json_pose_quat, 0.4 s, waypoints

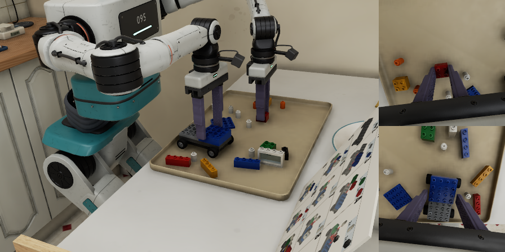R 375 -92 814, 0 0 -100, -20 -98 0, 71. L 465 109 775, 0 0 -100, -2 -100 0, 30. Base. Camera 744 -976 1310, -39 80 -45, 91 40 -7
{"right": {"position": [0.375, -0.092, 0.814], "rotation": [0.001, -0.995, 0.100, 0.000], "gripper": 0.071}, "left": {"position": [0.465, 0.109, 0.775], "rotation": [0.000, 1.000, -0.011, 0.001], "gripper": 0.030}, "base": [0.000, 0.000, 0.000]}

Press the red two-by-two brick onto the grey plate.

{"right": {"position": [0.390, -0.108, 0.839], "rotation": [0.001, -0.995, 0.099, -0.001], "gripper": 0.057}, "left": {"position": [0.465, 0.110, 0.783], "gripper": 0.018}}
